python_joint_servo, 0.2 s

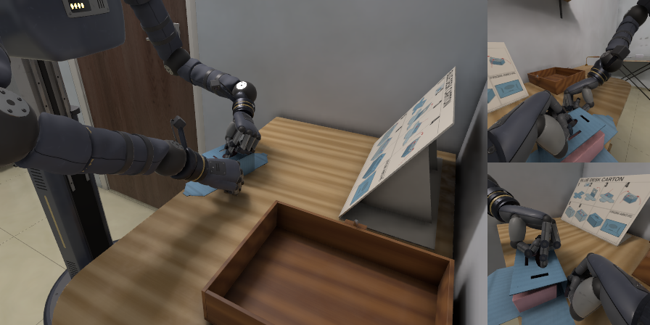R joints 54 31 -109 95 -15 -21 120, 423 32 12, -13 53 -84, 91 40 11, 0, tips 21 44 80, 17 50 125, 7 44 74, -10 40 66, -22 39 60. L joints 1 30 -23 96 90 -52 -37, 404 81 58, -21 -61 -76, -72 63 -30, 0, tips 21 -44 80, 17 -46 124, 6 -43 74, -10 -40 66, -22 -39 60. Torso joints 781. Base. Camera 698 -604 478, -30 81 -51, 94 34 0
right.servo_j([0.941, 0.543, -1.904, 1.660, -0.255, -0.370, 2.102])
right.gripper.move(0.000)
right.move_thumb(0.021, 0.044, 0.080)
right.move_index(0.017, 0.050, 0.125)
right.move_middle(0.007, 0.044, 0.074)
right.move_ring(-0.010, 0.040, 0.066)
right.move_little(-0.022, 0.039, 0.060)
left.servo_j([0.021, 0.530, -0.408, 1.673, 1.570, -0.905, -0.642])
left.gripper.move(0.000)
left.move_thumb(0.021, -0.044, 0.080)
left.move_index(0.017, -0.046, 0.124)
left.move_middle(0.006, -0.043, 0.074)
left.move_ring(-0.010, -0.040, 0.066)
left.move_little(-0.022, -0.039, 0.060)
torso.move(0.781)
base.move(0.000, 0.000, 0.000)

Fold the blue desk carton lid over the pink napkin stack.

right.servo_j([0.939, 0.545, -1.905, 1.658, -0.258, -0.361, 2.100])
right.move_index(0.017, 0.049, 0.125)
right.move_little(-0.022, 0.039, 0.059)
left.servo_j([-0.009, 0.513, -0.390, 1.676, 1.581, -0.870, -0.747])
left.move_thumb(0.022, -0.044, 0.080)
left.move_index(0.016, -0.052, 0.125)
